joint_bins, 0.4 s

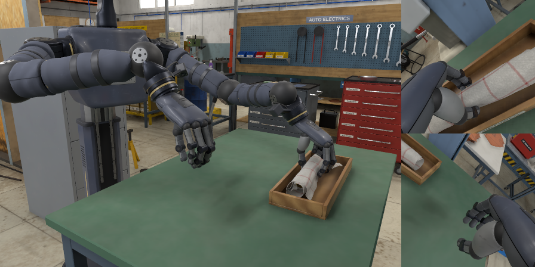R joints 80 28 -73 76 -119 67 -150, 690 -111 1002, 0 0 -100, 95 31 0, 29, tips 14 25 124, 21 69 125, 4 69 125, -13 69 122, -27 71 110. L joints 62 20 -44 54 25 -70 39, 756 253 900, 0 0 -100, -95 -30 0, 29, tips 15 -23 125, 24 -66 126, 6 -67 126, -10 -43 56, -22 -42 51. Torso joints 691. Base. Camera 1168 -480 1227, -74 61 -28, 63 77 0

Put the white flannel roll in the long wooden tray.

128 128 128 128 128 128 128 76 128 128 128 128 128 128 128 128 128 128 128 128 128 128 128 127 127 128 124 128 132 126 97 126 158 136 130 106 131 129 107 133 128 130 134 128 130 134 128 128 128 128
